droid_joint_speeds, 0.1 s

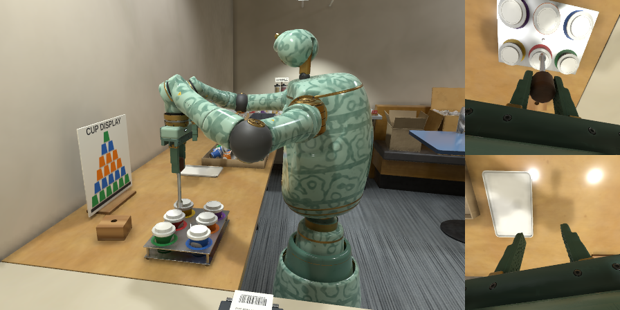R joints 91 25 -66 88 135 -140 99, 541 -130 197, 0 0 -100, -24 97 0, 55. L joints 93 72 -66 113 145 -135 89, 435 370 226, 2 1 -100, 5 100 1, 31. Torso joints 273. Base. Camera 113 1218 518, 18 -94 -28, -98 -19 -1

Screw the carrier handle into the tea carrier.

[0.00, -0.01, 0.00, -0.01, 0.00, 0.00, -0.01, 0.50, -0.35, 0.23, 0.06, 0.33, -0.39, 0.43, -0.22, 0.79, 0.000, 0.000, 0.000, 0.00]
